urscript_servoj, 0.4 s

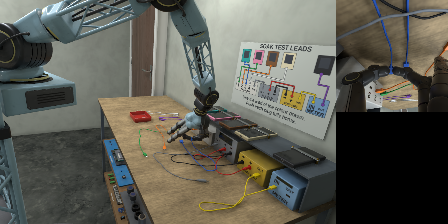R joints 59 63 36 100 -24 28 -154, 672 -275 26, 18 30 -94, -73 68 8, 5, tips 0 -17 158, 30 113 167, 0 11 160, -30 111 168. Torso joints 620. Base. Camera -139 -821 489, 71 63 -32, 68 -73 7
servoj([1.0220, 1.0976, 0.6203, 1.7427, -0.4170, 0.4892, -2.6825])
rq_move(247)
set_thumb([0.000, -0.017, 0.158])
set_index([0.030, 0.113, 0.167])
set_middle([0.000, 0.011, 0.160])
set_ring([-0.030, 0.111, 0.168])
set_torso([0.620])
set_base([0.000, 0.000, 0.0000])

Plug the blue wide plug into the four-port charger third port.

servoj([1.0271, 1.0921, 0.6236, 1.7465, -0.4153, 0.4938, -2.6842])
rq_move(255)
set_thumb([0.000, -0.014, 0.156])
set_index([0.030, 0.109, 0.169])
set_middle([0.000, 0.008, 0.159])
set_ring([-0.030, 0.107, 0.170])
